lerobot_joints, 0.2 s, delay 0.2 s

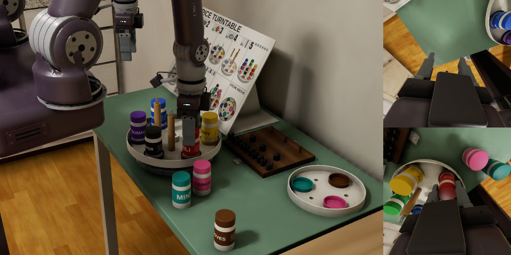R joints -3 27 37 109 -1 7 52, 358 -173 106, 0 0 -100, -75 -67 0, 41. L joints 1 23 21 110 0 26 -44, 410 197 201, 1 0 -100, -67 -74 0, 60. Torso joints 792. Base. Camera -275 -1000 704, 53 69 -48, 79 -61 0
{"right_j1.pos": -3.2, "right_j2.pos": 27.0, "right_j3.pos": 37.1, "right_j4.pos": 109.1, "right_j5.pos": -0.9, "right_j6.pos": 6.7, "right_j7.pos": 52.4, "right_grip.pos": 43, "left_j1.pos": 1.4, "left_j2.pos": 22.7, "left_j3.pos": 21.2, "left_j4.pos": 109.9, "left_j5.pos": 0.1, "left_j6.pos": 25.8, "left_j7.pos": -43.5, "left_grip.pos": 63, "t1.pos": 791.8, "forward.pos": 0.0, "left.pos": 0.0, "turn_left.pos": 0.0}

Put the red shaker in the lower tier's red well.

{"right_j1.pos": -3.1, "right_j2.pos": 27.1, "right_j3.pos": 37.1, "right_j4.pos": 109.0, "right_j5.pos": -0.9, "right_j6.pos": 6.7, "right_j7.pos": 52.3, "right_grip.pos": 58, "left_j1.pos": 1.4, "left_j2.pos": 22.7, "left_j3.pos": 21.2, "left_j4.pos": 109.9, "left_j5.pos": 0.1, "left_j6.pos": 25.8, "left_j7.pos": -43.5, "left_grip.pos": 63, "t1.pos": 791.7, "forward.pos": 0.1, "left.pos": 0.0, "turn_left.pos": 0.0}
